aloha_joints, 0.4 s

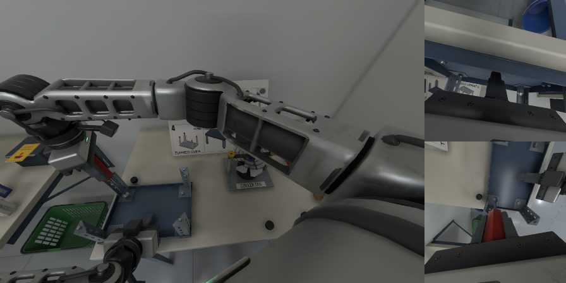R joints 85 -14 -82 62 -98 96 165, 426 139 177, 1 0 -100, -100 0 -1, 29. L joints 64 39 -124 134 -10 -77 101, 318 81 18, 67 -27 -70, 37 93 0, 0. Torso joints 486. Base. Head -26 46. Camera 112 -35 501, 63 -30 -72, -44 -90 0
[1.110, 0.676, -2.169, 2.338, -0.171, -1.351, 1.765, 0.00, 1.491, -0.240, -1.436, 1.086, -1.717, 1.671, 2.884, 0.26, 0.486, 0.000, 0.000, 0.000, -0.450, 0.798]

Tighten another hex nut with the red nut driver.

[1.108, 0.675, -2.170, 2.330, -0.162, -1.345, 1.765, 0.00, 1.489, -0.241, -1.435, 1.081, -1.713, 1.670, 2.878, 0.48, 0.486, 0.000, 0.000, 0.000, -0.452, 0.796]
